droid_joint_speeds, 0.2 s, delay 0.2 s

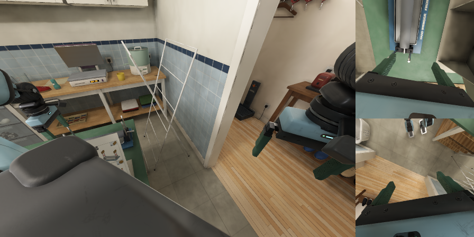R joints 101 29 -62 116 -76 114 -90, 346 -116 1193, 0 0 -100, 0 100 0, 110. L joints 20 122 -59 86 -41 53 -90, 202 717 1026, 4 -5 -100, -74 -67 0, 95. Torso joints 505. Base. Head 27 40. Camera 105 39 1440, 68 35 -64, 45 -89 0

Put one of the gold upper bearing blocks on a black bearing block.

[0.00, 0.00, 0.00, 0.00, 0.00, 0.00, -0.01, 0.00, 0.66, -0.05, -0.95, -0.32, 0.42, 0.13, -0.82, 0.14, 0.000, 0.000, 0.000, 0.00, 0.00, 0.00]
